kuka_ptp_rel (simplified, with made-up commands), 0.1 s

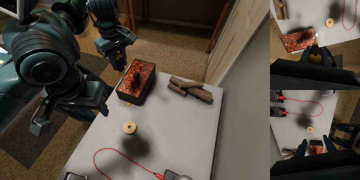R joints 119 59 -88 101 -66 111 132, 402 -289 301, -1 6 -100, -100 -10 1, 55. L joints 123 2 -98 80 -56 86 36, 407 -77 272, 2 -6 -100, -62 -78 4, 32. Torso joints 304. Base. Camera 587 -409 628, -22 52 -82, 97 23 -11

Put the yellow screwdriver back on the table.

R: PTP_REL {A1 -0.02, A2 -0.21, A3 0.03, A4 0.05, A5 0.09, A6 -0.10, A7 0.26}
L: PTP_REL {A1 -1.69, A2 3.08, A3 1.38, A4 3.66, A5 -1.49, A6 -4.07, A7 -3.04}
L: GRIP(0.0)
